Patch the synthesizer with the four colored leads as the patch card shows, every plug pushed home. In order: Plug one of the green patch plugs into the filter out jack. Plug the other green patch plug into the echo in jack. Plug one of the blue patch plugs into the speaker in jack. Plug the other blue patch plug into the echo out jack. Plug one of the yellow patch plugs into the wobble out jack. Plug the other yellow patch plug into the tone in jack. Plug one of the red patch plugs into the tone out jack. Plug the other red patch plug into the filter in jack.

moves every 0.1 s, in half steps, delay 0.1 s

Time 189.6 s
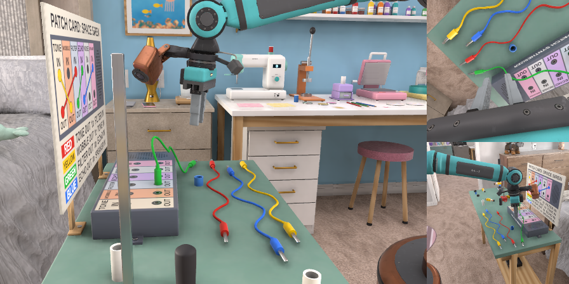C514 R489543468489599504468500405027

R490526554521608528500
R493530551525608523500
R493534548529608519500
R493538545532608516500
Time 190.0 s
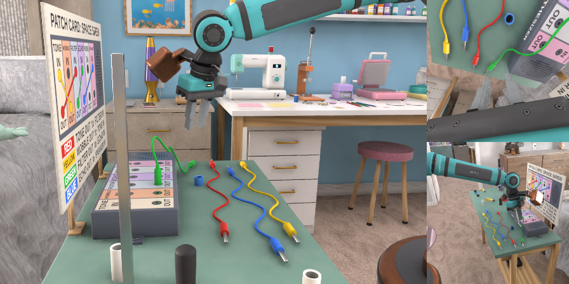C514 R488547477483596523420501440027

R494542544533606512500
R494546541533602506500
R495552537530590503500
R497558530525574499500
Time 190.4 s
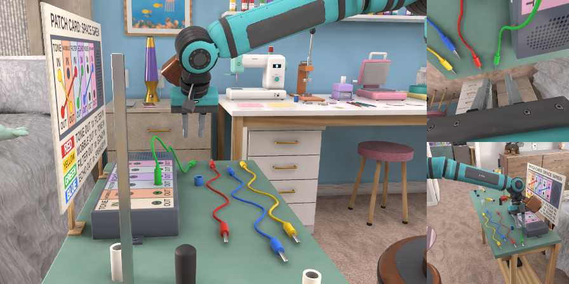C514 R487554484497590544400500493027

R498550520518552498500
R500532511
hold
hold
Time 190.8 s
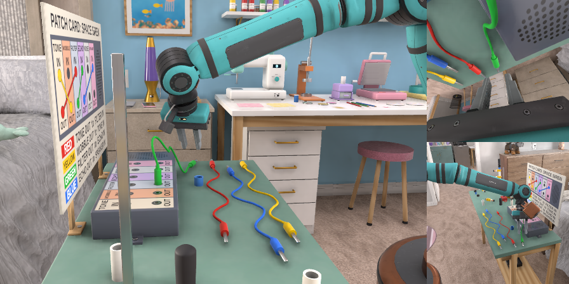C514 R486562487511585551402500521027

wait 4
R501498499
hold
hold
R501512501496500502500
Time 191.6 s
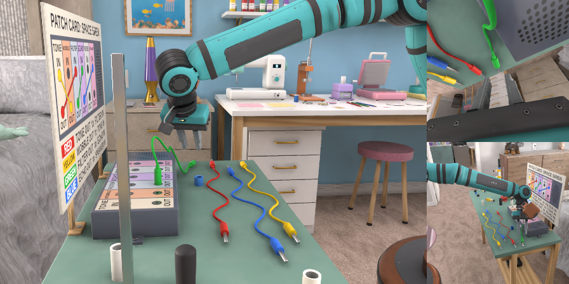C514 R486562487512585551402500522027

R501528501492498503500
R501548501490498502500
R501556501493498502500
R501552501
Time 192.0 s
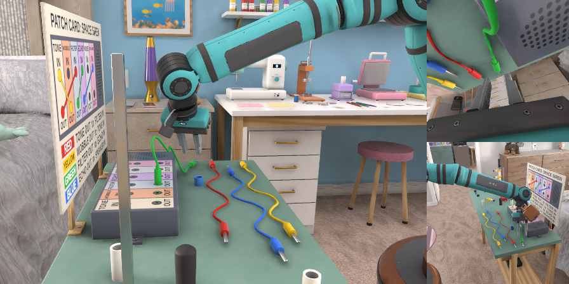C514 R486566487511587549402500521027

R501540501
R501522501499500501500
hold
hold
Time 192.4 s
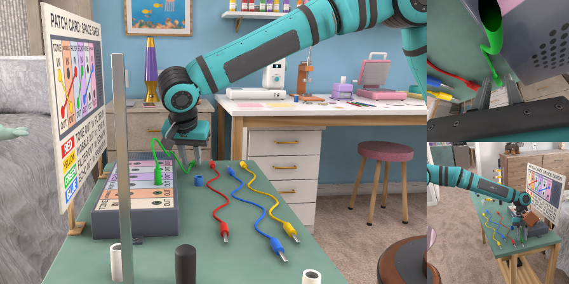C514 R486574487510587548402500521027

hold
hold
R504498504503496500500
R504498507507492498500
R506498508510490498500
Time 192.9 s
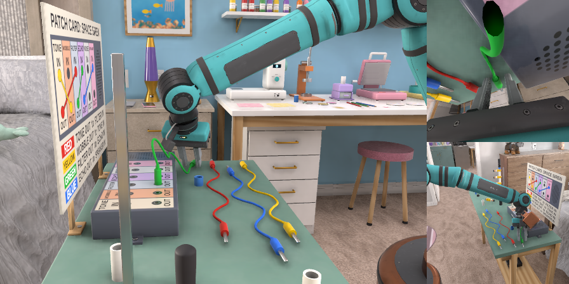C514 R486574487510587548402500520027

R506498508510492498500
hold
hold
hold
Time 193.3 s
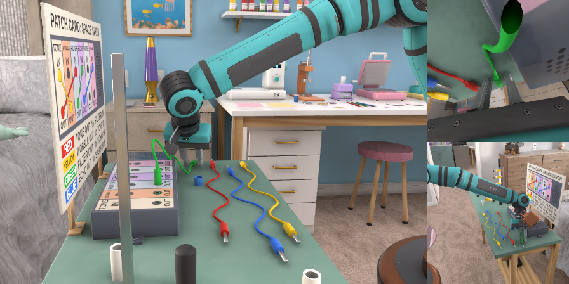C514 R487574488509585552401500516027

hold
R501498501500500500473
hold
hold
hold
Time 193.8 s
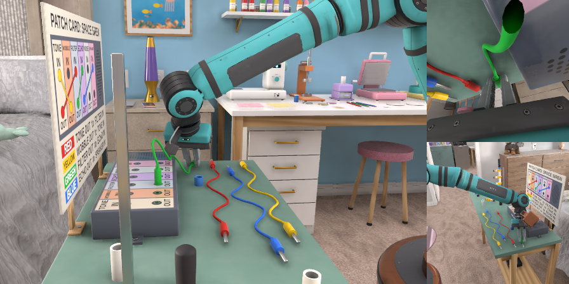C514 R487574489509585552401500516013

R501484499497500500500
R500462497493500502500
R497430492483504503500
R490402482470508505500
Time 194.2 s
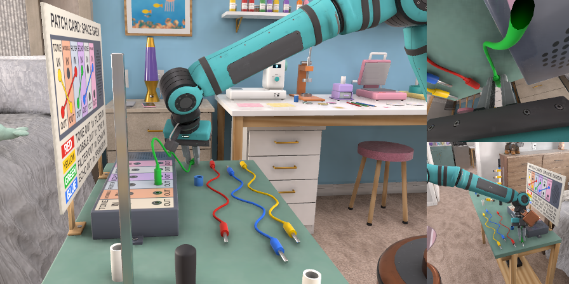C514 R486572488508586551401500516013

R479388467455514510500
R468386450444520513500
R459394433437526517500
R453404422434532520500
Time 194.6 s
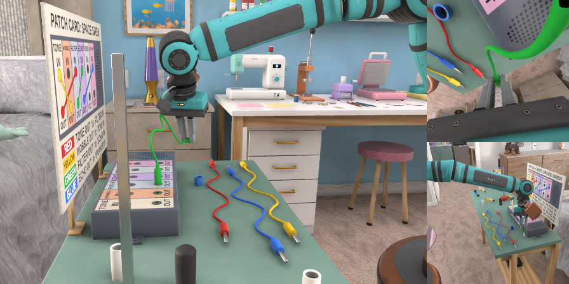C514 R483555483507596529403500524013

R451410409433536524500
R452412399436542527500
R455416388443546528500
R457422379448552528500
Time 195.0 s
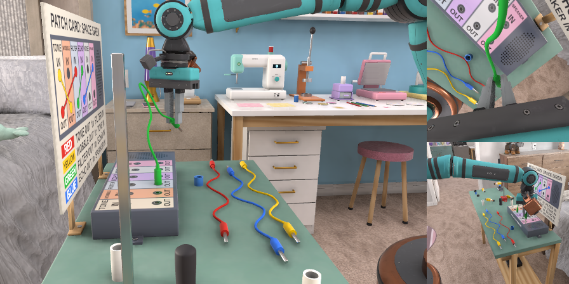C514 R475541469496600494410499543013

R459438378453556532500
R459456384454556534500
R456476395456556541500
R455494405457552545500
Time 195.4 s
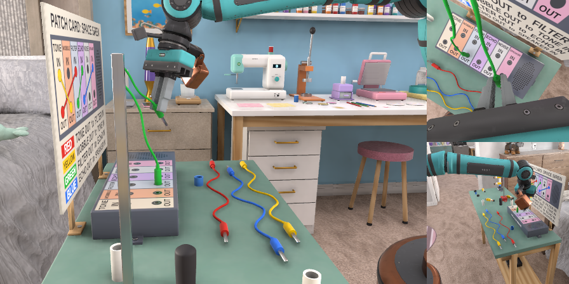C514 R468532450475593473426500567013

R453514416460550548500
R457532423464546546500
R464552436471540542500
R475572445480532536500
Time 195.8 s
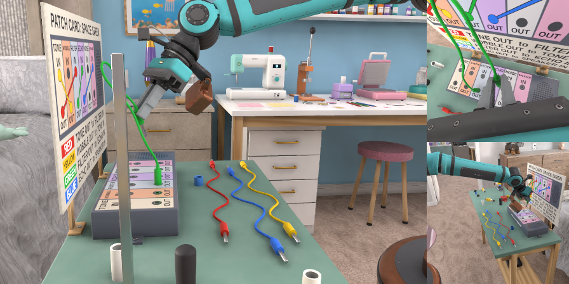C514 R460534436445576465447500585013

R488578458487522526500
R496574472492514517500
R502556483
R504534493
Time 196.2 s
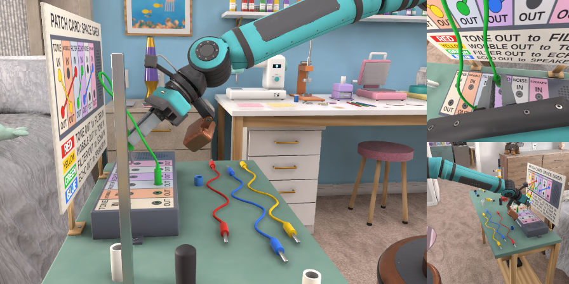C514 R458546430431565467457500590013

hold
hold
hold
R501498501
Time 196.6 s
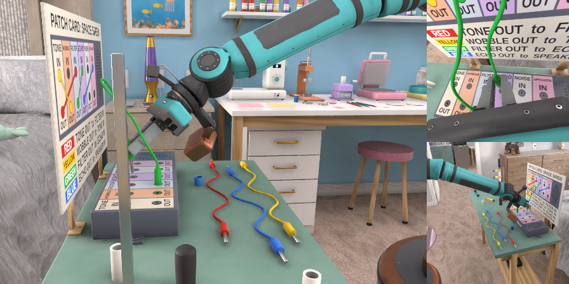C514 R458549429430564468458500591013

hold
R501500501
R501506501
R503512503
R503514503
R503514503
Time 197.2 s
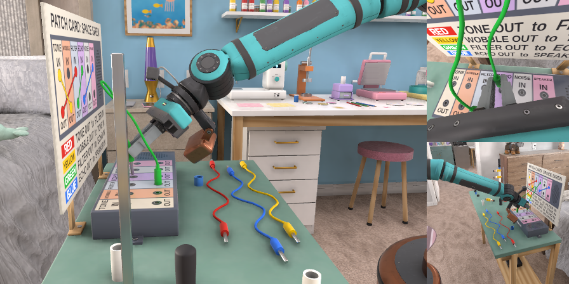C514 R458551429431564468458500591013

R501514501
R504512501
R506508503
R507504504
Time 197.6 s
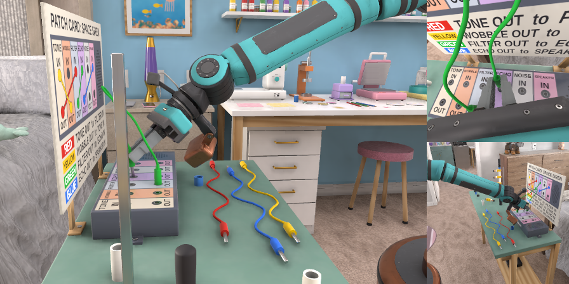C514 R458553429431564468458500591013

R507502504
hold
hold
hold
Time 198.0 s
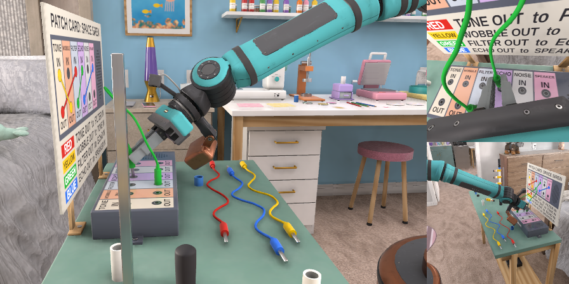C514 R458554429430563467458500591013

R506502503505500489500
R506506503509500481500
R506512503511500474500
R507518504512500473500
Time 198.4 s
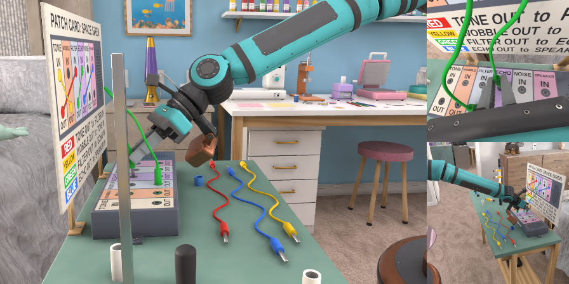C514 R459554429433567469458500591013

R506528503509500479500
R506538503
R503542503
R501540501
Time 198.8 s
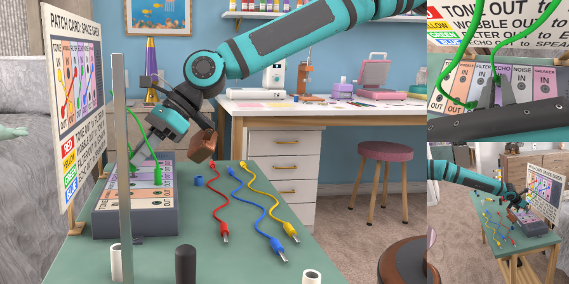C514 R459557430439574472458500591013

R501538501
R500536500
hold
hold
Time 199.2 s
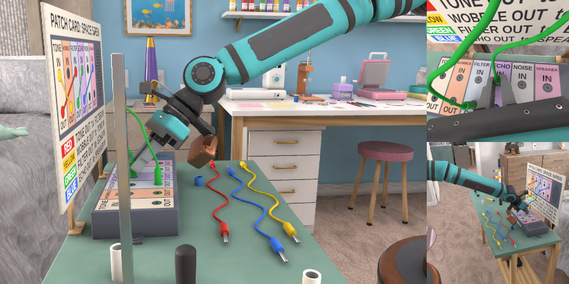C514 R459559430439574472458500591013

hold
R500510500
R500498500
R500496500
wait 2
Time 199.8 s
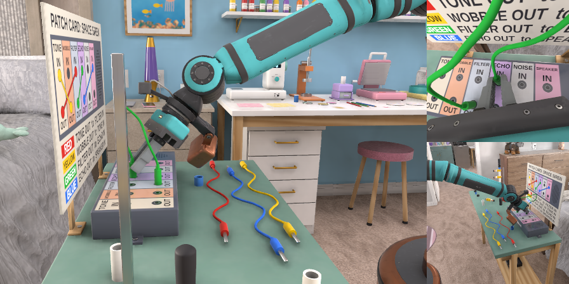C514 R459559430440575472458500591013

hold
R500496500501500499514
hold
hold
hold
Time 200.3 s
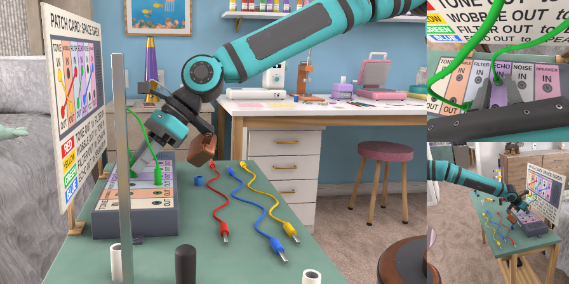C514 R459559430441575472458500591027

R510486504
R523470511501496499500
R540448522501492496500
R559426531503488491500
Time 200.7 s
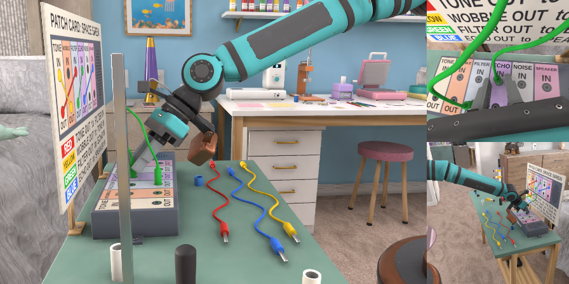C514 R460558430441576472458500591027

R575412543510480484500
R591404556515472476500
R601406565525462463500
R605416575534454452500
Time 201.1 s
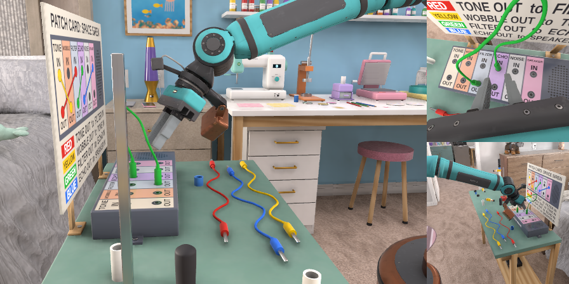C514 R470546436449581470449500586027

R602436581547448445500
R595460582558444439500
R583486581566446439500
R568514576575448442500
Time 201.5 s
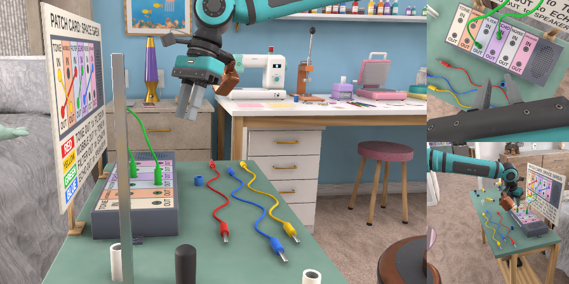C514 R486535447480596480428499570027

R557538571579448448500
R553556567582446454500
R553566564581440464500
R558570561579432473500
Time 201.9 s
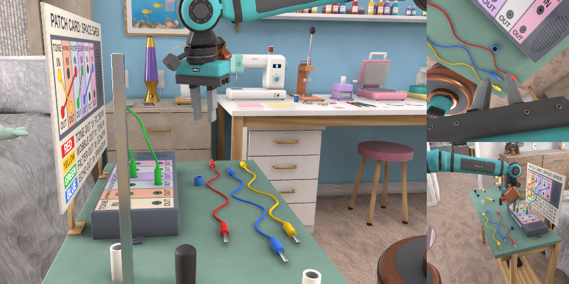C514 R496540459509598519411499545027

R562572556572426483500
R564572555565422490500
R556574545551430496500
R543574533537446499500
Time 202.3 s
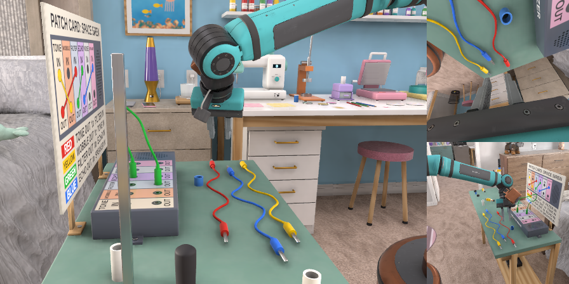C514 R505551468505581559400499509027

R529562519521466501500
R516540510
hold
hold
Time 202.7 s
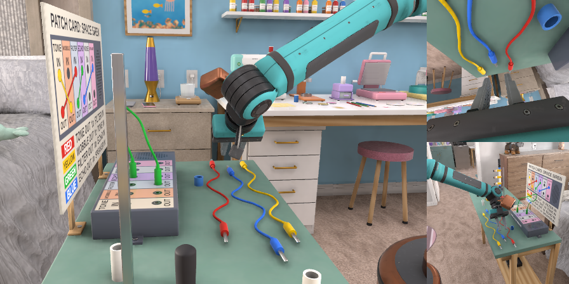C514 R511562472489570571401500485027

hold
R501498501500500500500
hold
R501508501
R501524501
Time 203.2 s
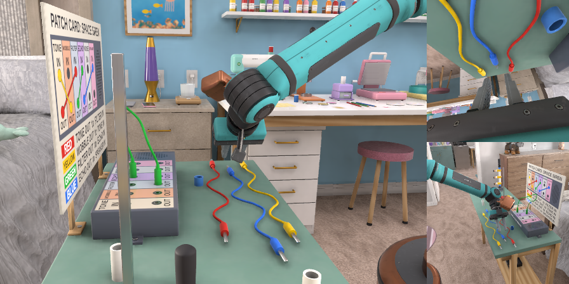C514 R511563472488570571401500484027

R501540501
R501550501
R501548501
R501540501
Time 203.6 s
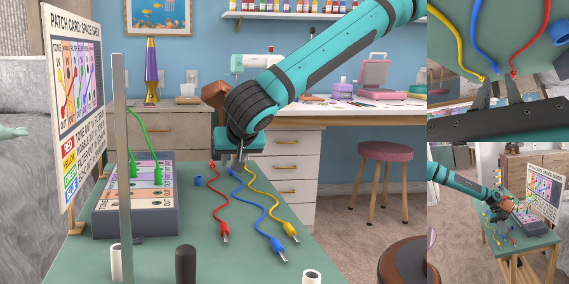C514 R511569472489570571401500484027

R501528501
hold
hold
hold
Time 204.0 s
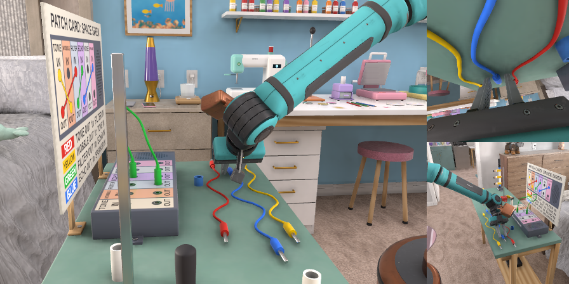C514 R511574472488569571401500484027

hold
R501498501500500500473
hold
hold
hold
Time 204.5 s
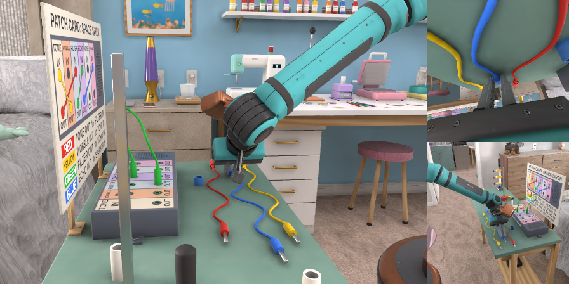C514 R511574472489569571401500484012

R501494501
R501474501494500500500
R502448504487502499500
R497420509473502496500
R495402514459504494500
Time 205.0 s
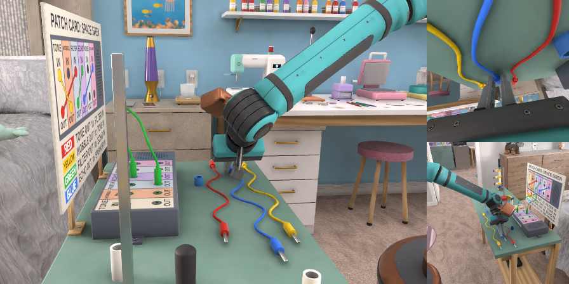C514 R511571472489571570401500484012

R489400520445506491500
R485406524433508492500
R479418527428510492500
R475428526423510493500
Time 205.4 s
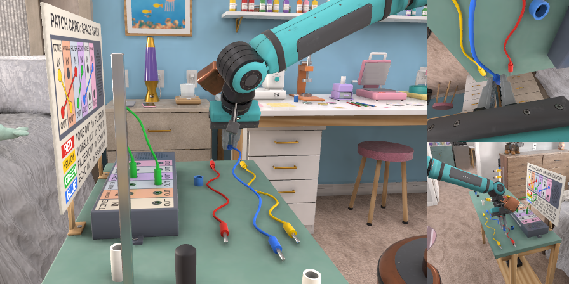C514 R509557475494587549401501487012

R469436521422510495500
R462442511421512496500
R448448494422514498500
R434452476424516499500
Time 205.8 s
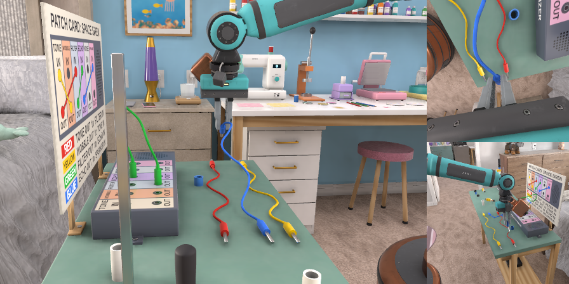C514 R505547478500600509400500493012

R415462453426516499500
R401470433428518500500
R389482414432516502500
R383494403436516503500
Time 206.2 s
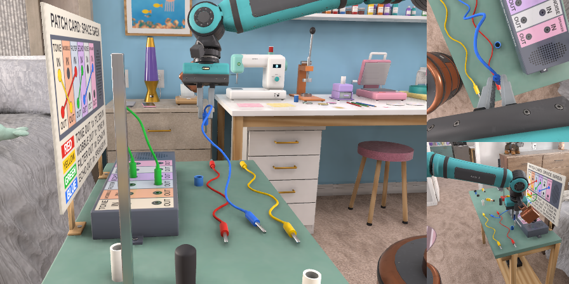C514 R493540473499595470400500502012

R383508397444512504500
R384522401449510504500
R389536422460508504500
R397544449469506504500
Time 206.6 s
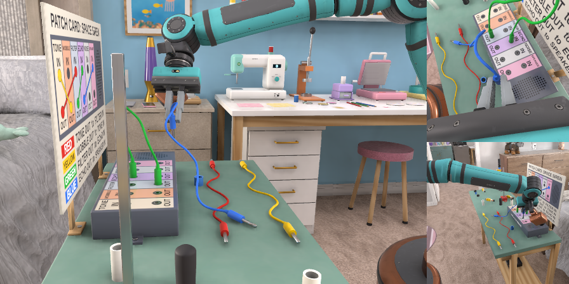C514 R474541458495581441400500509012

R416544478480506503500
R436540497
R460526504
hold
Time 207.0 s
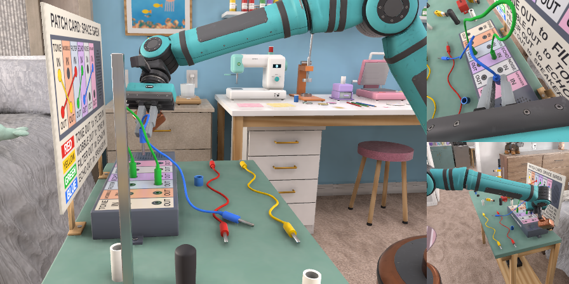C514 R459547453492572431401500512012

R494504500500500500500
hold
hold
hold
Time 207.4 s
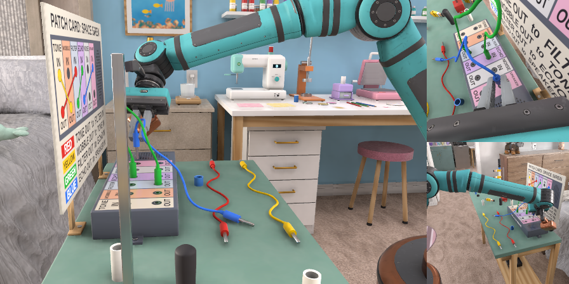C514 R457549453491571431401500512012

R501504499
R501510499
R501516499
R503516500
R503516500
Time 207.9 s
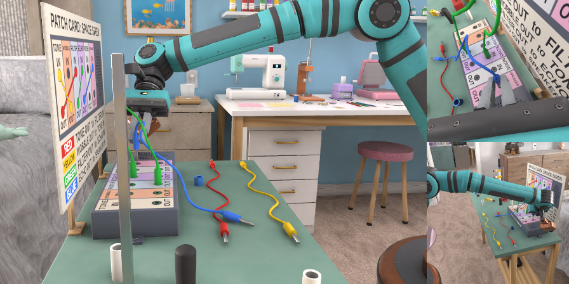C514 R457551453492571431401500512012

R503516500
hold
hold
hold
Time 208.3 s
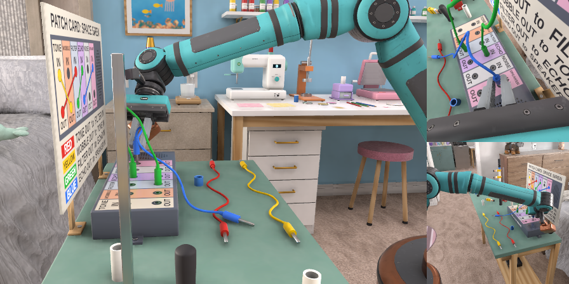C514 R457554453491571431401500512012

hold
hold
R501508499
R501518499
R501528499
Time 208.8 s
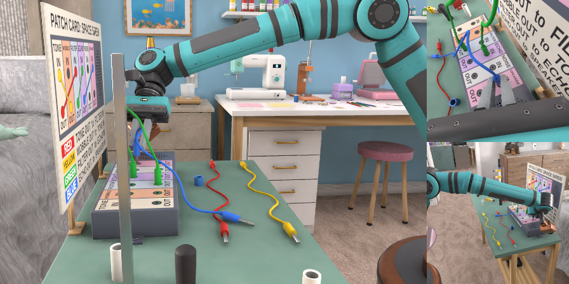C514 R457555453491572431401500512012

R503534500
R503532500
R501534499
R501528499
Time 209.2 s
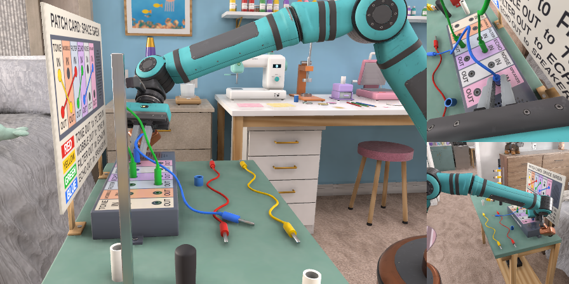C514 R457559453491571430401499512012

R501522499
R501524499
R501524499503500497500
hold
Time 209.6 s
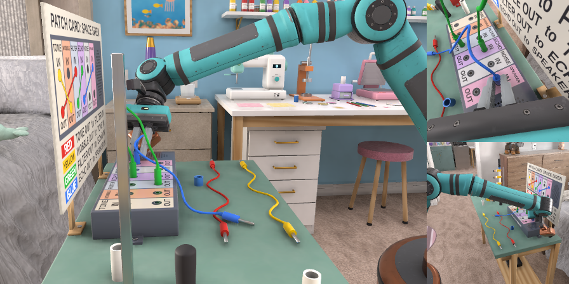C514 R457559453491570429401499512012

hold
R501510499
R501498499
R501496499
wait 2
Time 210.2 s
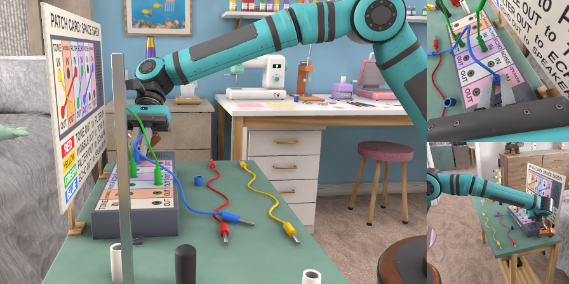C514 R457559453492571430401500512012

hold
R503496500500500500515
hold
hold
